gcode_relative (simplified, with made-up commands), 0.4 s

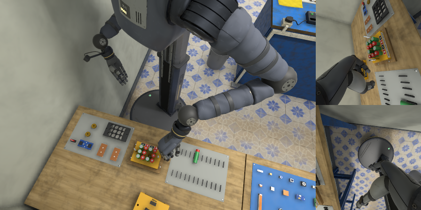R 175 -112 71, 9 92 -37, -8 -36 -93, 96, tips 15 -12 123, 21 106 124, 4 106 125, -13 107 122, -28 104 102. L 302 349 116, 15 52 -84, -82 54 18, 14, tips 15 -26 124, 15 -68 126, 7 -43 74, -10 -40 66, -22 -39 59. Base. Camera 424 392 847, -31 -30 -90, -68 73 -1

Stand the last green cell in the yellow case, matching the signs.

T2 G91 G1 X-22.4 Y31.9 Z-5.8 A-15.0 B12.1 C-7.3 S14.3
